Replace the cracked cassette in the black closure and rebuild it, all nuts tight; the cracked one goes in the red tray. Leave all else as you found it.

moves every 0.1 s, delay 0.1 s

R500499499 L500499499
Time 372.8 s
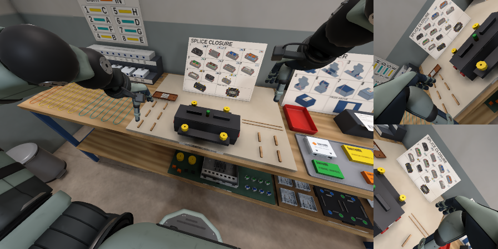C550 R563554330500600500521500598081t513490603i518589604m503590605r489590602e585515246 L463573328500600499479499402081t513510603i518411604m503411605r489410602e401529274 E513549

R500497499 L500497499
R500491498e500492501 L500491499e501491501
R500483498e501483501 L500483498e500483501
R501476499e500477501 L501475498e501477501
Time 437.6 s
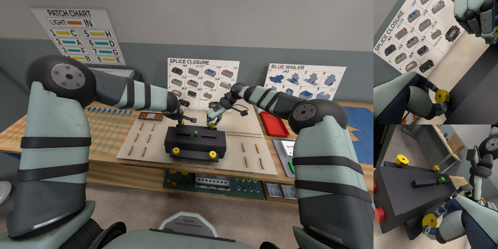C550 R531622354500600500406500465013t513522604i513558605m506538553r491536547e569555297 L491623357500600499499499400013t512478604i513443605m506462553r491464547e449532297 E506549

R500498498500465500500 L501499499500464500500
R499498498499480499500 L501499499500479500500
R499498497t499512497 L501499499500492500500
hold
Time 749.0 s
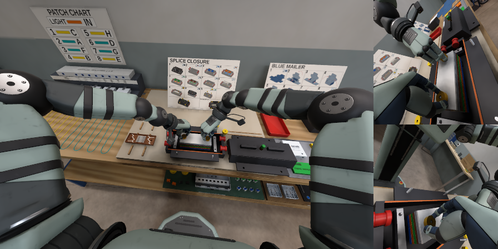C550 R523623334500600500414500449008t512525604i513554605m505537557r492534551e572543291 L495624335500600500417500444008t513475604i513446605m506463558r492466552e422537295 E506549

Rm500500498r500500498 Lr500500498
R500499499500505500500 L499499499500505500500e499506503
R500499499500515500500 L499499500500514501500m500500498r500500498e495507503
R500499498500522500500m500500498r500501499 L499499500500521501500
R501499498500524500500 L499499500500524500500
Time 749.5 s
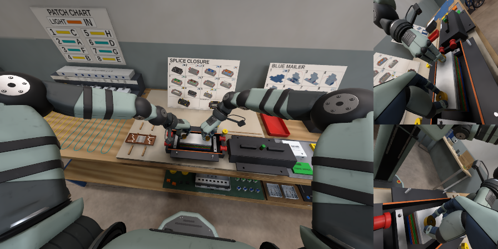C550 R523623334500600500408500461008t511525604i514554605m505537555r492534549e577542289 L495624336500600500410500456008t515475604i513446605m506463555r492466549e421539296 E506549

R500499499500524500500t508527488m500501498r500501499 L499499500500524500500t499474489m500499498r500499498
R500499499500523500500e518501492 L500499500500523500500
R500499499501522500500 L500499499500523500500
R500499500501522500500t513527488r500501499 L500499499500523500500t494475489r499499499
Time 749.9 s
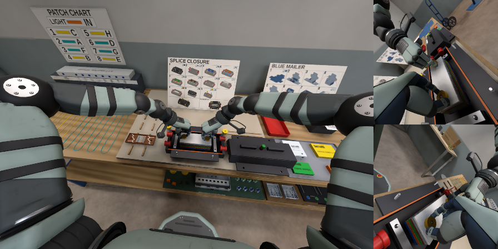C550 R523623333500600499401500489008t507525603i514554605m505538553r492535548e583541286 L495624336500600500401500483008t520474604i513446605m506462553r492465547e421540297 E506549

R500499500500519500500 L500500498500519500500
R500499500500513500500 L500500498500513500500t492475489
R500499500500509499500t515527488 L500499498500509500500
R500499499501507499500 L499499499500507500500
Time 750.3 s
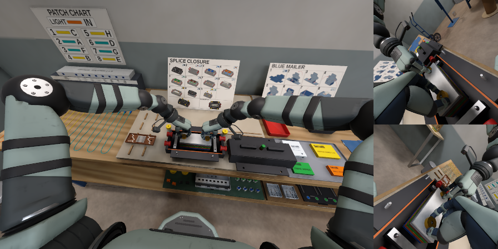C550 R523623333500600500401500514008t506525603i515554605m505538553r492536547e587541283 L495624336500600500400500509008t520474604i513446605m506462553r491464547e425541299 E506549

R500499499501507500500t516528488 L500499499500507501500
R500499499500507500500 L500499498500507501500t491475489
R500499499500498500500t517528487 L500499499500498499500
L499499499500495499500t490475489i506530486
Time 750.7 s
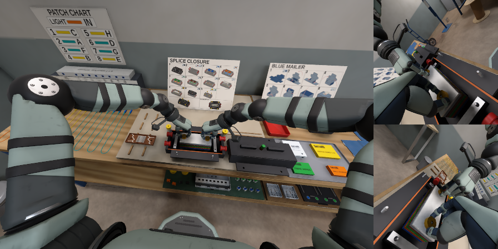C550 R523623333500600500403500524008t507525603i515554605m505538553r492536547e588540282 L495624336500600500402500519008t520474604i513446605m506462553r491464547e427541299 E506549

hold
hold
Rt517529487 Lt490475489
Rt511517495i501484494 Lt494486495i503518494
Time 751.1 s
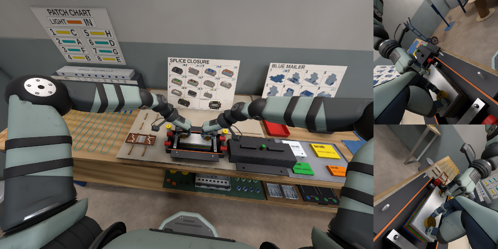C550 R523623333500600500402500519010t507524604i515554605m505538553r492536547e587540283 L495623336501600500401501514009t519475604i512444606m506462553r491464547e426541299 E506549

Rt501502500i500498500 Lt499499500i500502500
Rt500499500i500501500 Lt500501500i500499500
hold
Rt502500500i500501500 Lt499500500i500500499
Rt501499500 Lt499501500i500500499
Rt501496500i500504500 Lt499504500i500496500
Rt504492500i499508500m500499504r500499504 Lt496508500i500493500m500501504r500501504
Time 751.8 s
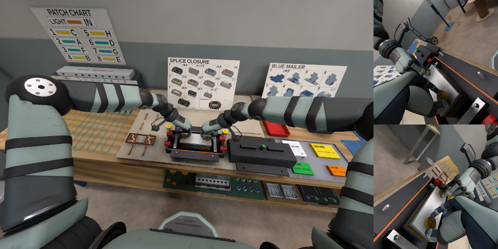C550 R523623333500600500402500520013t507522604i515557606m505538553r492536547e587540282 L495623336501600500401501515012t519477604i512442605m506462553r491464547e426541299 E506549

Rt504494500i498508499m500500505 Lt495507500i501495500m500502506
Rt504497501i498503500m500500505r500500505 Lt495504500i500498500m500502506r501501504
R500498498i499499500m500500505r500499505 L500498499m500500505r501501505
R500494498m500500504 L500494499i500501500m500499504
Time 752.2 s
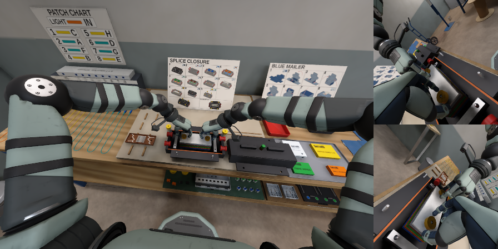C550 R523623333500600500402500520022t512515605i513563605m505537559r492535552e588540282 L495623336501600500401501515021t514484604i512437605m506464559r492466552e426541299 E506549

R502486499500502500500t501501500m500499504r500499503 L502486499500498499500r500501503
R505475498499505501500 L505477498498494499500r500500502
R512469497498511503500 L510471497497488498500
R523468495496517505500 L517468495495482496500
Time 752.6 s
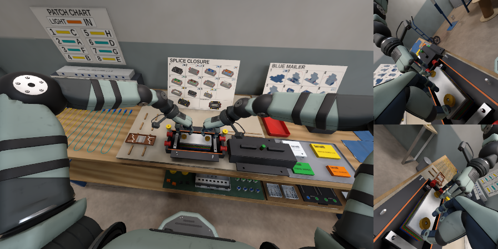C550 R526614333498600499404498527020t512516605i513562605m505536562r492534555e591536277 L498615336502600498400502506021t513484604i513438605m506463562r492466555e425538296 E506549

R534475493495521506500 L526473494494477495500
R544486492495522507500 L534484493493475495500
R549495492496522507500 L541493492493475495500
R552499491495523506500e536517465 L544498491493476495500
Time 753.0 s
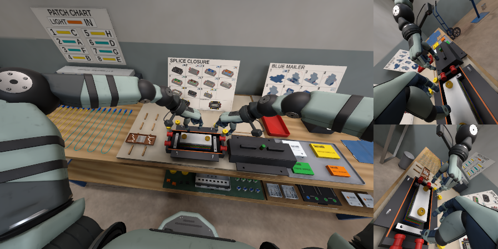C550 R540607331489599495415493552020t513516605i513562605m505536562r492534555e601536268 L509608334510599492403508476021t513484604i513438605m506463562r492466555e425536296 E506549

R552500490495523506500 L544500491494476494500
R552500490495523506500 L543500490494475494500e528502508
R551499490495522506500 L543499489493475494500e533502507
R551499490495522506500 L543499490493475495500e539500505
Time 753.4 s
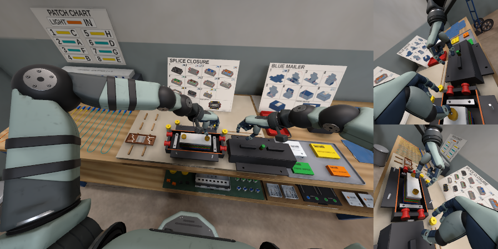C550 R561607327477597493438491578020t513516605i513562605m505536562r492534555e615544252 L527608331521597488419510443021t513484604i513438605m506463562r492466555e434536299 E506549

R552499490495522506500 L543499491493475495500
R551500491495523506500e516532471 L544500490493475494500
R550501490495523506500e515542475 L543501490494475494500
R548502490495522506500e511542480 L540503490494475495500
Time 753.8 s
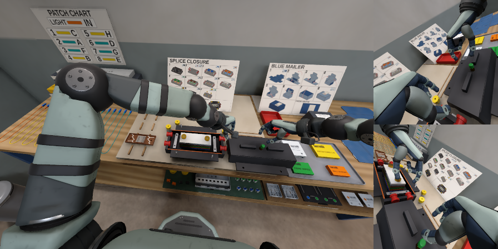C550 R585608324464593497472493596020t513516605i513562605m505536562r492534555e625561235 L549608327534593488449508414021t513484604i513438605m506463562r492466555e457536299 E506549

R545507490495522506500e507539484 L536509491493475495500
R538517492495522505500 L529519492493476495500
R529523493495519504500 L520524494495479495500
R517521496497514503500 L512521496496484496500
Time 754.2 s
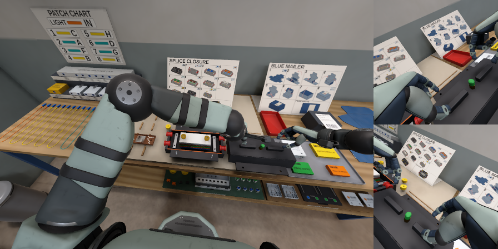C550 R601614321456590502502498600020t513516605i513562605m505536562r492534555e626575228 L562615325543590493481502402021t513484604i513438605m506463562r492466555e476541297 E506549

R508515497498509502500 L505514497498490498500
L501506498499496499500
hold
hold
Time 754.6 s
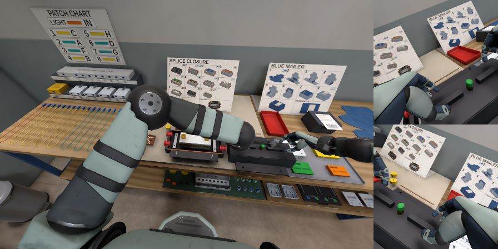C550 R604618321455589504510500599020t513516605i513562605m505536562r492534555e627578227 L564619324545589495490500401021t513484604i513438605m506463562r492466555e480544296 E506549

hold
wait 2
R498499500 L498499499
hold
hold
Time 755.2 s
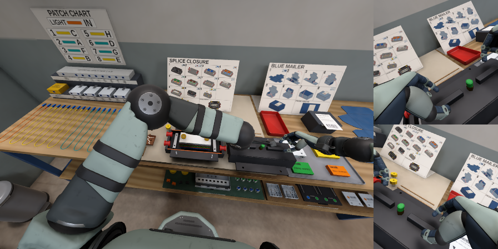C550 R604618321455589504510500599020t513516605i513562605m505536562r492534555e627578227 L563619324545589495490500401021t513484604i513438605m506463562r492466555e480544296 E506549

hold
R499503499t500501500i499498500 L499503500500499500500t499499500i500501500
R500507499t500503500i500497500 L499508500t499496500i500504500
R501512500t501512498i501488498m500500498r500500499 L499512500t500493499i501507499r500500499
R500513500t500502500i500498500m500501500r500499500 L499514500t500500501i500501500r499500500
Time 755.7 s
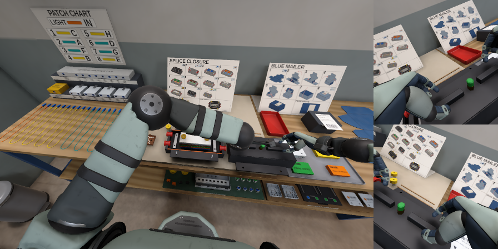C550 R604619321455589504510500599019t513517605i513561606m505536562r492534555e627578227 L564620325545589495490500400019t513483604i513439605m506463562r492466555e481545296 E506549

R499512499r500500501 L499513499t500501500i499500500r499500500
R499508499m500500501r500500501 L498509499t501491498i501509498m500500499r500500499
R499504498 L498504499t500499500i500500501m499500500r501500500
Li500498501
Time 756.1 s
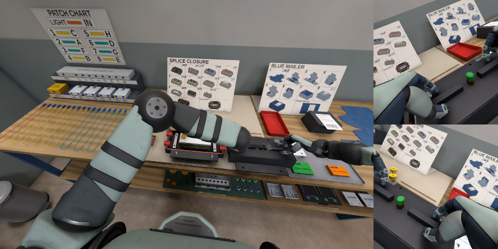C550 R604625321455589504510500600015t513520605i513558605m505537562r492534556e627579226 L563625325545589495490500400014t513479604i513443605m506463562r491466555e481548297 E506549

R499499499 Li499495501m500500501r500500501
hold
Rt500503500i500498500 Lt500499500i500503500
Rt500506500i500495500 Lt500495500i500506500
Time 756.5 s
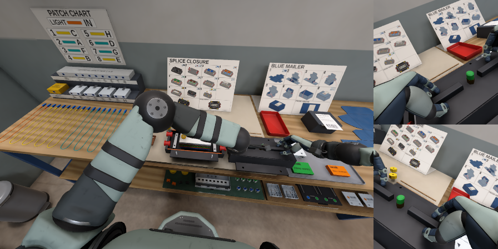C550 R604625321455589504510500599015t512520605i513558605m505536562r492534556e627579227 L563626325545589495490500400015t513480604i513442606m505463562r492466555e482548297 E506549

Ri500494500 Li500506500
Rt500505500i500494500 Lt500495500i500506500
Rt500505500i500494500 Lt500496500i501506500
Rt500505500i501494500 Lt500496500i501506500
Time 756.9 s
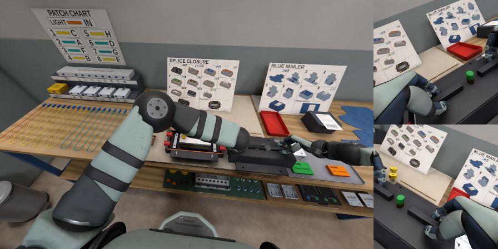C550 R604625321455589504510500599007t513525605i513553606m505536562r492534556e627579226 L563626325545589495490500400007t513475604i513448606m505463562r492466556e482548297 E506549

Rt500500499 Lt500496500i500502499
Rt501509497i502490496m500500499r500500499 Lt500495498i501508497
Rt502519493i503481492m500500497r500500497 Lt501485495i503517493m500500498r500500498
Rt503526489i504476488 Lt503477490i505524488m500500497
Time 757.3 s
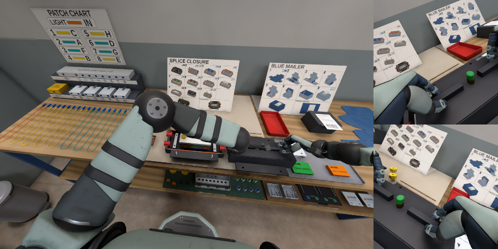C550 R604625321455589504510500599003t513527604i514549606m505536562r492534555e627579226 L563626325545589495490500400004t513473605i513451606m505463562r492466556e481548297 E506549

Rt503526489m500500497 Lt503476490i505525488r500500497
Rt503526489m500500497r500500498 Lt503476489m500500497
Rr500500498 L499499499r500500498
Rm500500497r500500498 Lm500500497r500500498
Lr500500498
Ri504476488m500500497r500500498
Lm500500498r500500498
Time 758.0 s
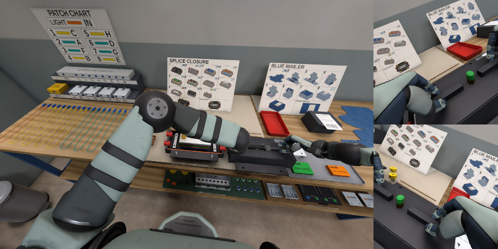C550 R604625321455589504510500599002t513528604i514548605m505537555r492534550e627579226 L563626325545589495490500400002t513472604i513452605m506463557r492466550e482548297 E506549

hold
Rm500501499r500501498 L499498499
R499495499 L499495499t503476490m500500498r500499498
R499491499 L499491499
R498481499 L499482499
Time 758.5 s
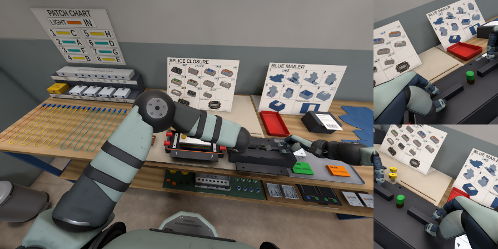C550 R604624321455589504510500599003t513528604i513548605m506538553r492535548e626579226 L563625325545589495490500400002t513472604i513452605m506463554r492465548e481548297 E506549

R498473498t504525489m500500499r500501499 L498473499
R498465499 L498466499m500499499r500499499
R498464499 L498464499
R496465500 L496465500
